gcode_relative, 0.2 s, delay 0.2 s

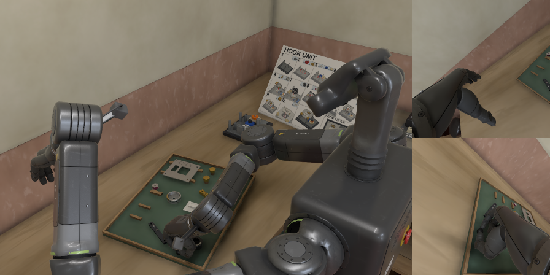R 378 137 12, 0 0 -100, 100 0 0, 3, tips 18 33 106, 18 58 108, 7 44 65, -10 41 58, -21 39 53. L 480 334 325, 0 0 -100, -100 0 0, 96, tips 15 12 123, 21 -106 124, 4 -106 125, -13 -107 122, -28 -104 102. Base. Camera -129 634 845, 53 -65 -55, -78 -63 -1

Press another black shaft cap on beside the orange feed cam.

T1 G91 G1 X8.4 Y-27.3 Z18.4 A0.0 B0.0 C0.0 S0.0
T1 M100 (thumb) -0.1 -3.0 1.1
T1 M100 (index) -1.1 2.8 0.8
T1 M100 (middle) 0.0 -0.7 1.4
